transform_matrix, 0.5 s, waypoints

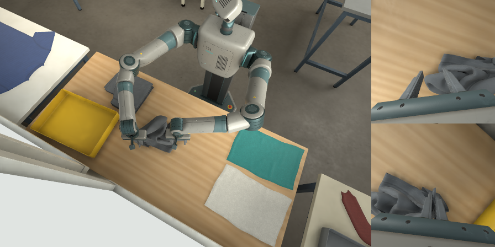R 767 -178 862, -1 1 -100, 46 -89 -1, 7. L 659 32 892, 0 0 -100, 45 -89 0, 64. Base. Camera 939 215 1986, -34 -17 -92, -48 88 1
right matrix: 0.888 0.460 -0.006 0.767 0.460 -0.888 0.014 -0.178 0.001 -0.015 -1.000 0.862; gripper: 0.007
left matrix: 0.894 0.447 0.000 0.659 0.447 -0.894 -0.001 0.032 -0.001 0.001 -1.000 0.892; gripper: 0.064
base: 0.000 0.000 0.000

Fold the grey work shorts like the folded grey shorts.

right matrix: 0.888 0.426 -0.174 0.770 0.460 -0.829 0.318 -0.184 -0.008 -0.362 -0.932 0.862; gripper: 0.005
left matrix: 0.997 0.082 -0.001 0.714 0.082 -0.997 0.002 -0.004 -0.001 -0.002 -1.000 0.867
base: -0.001 0.000 0.000
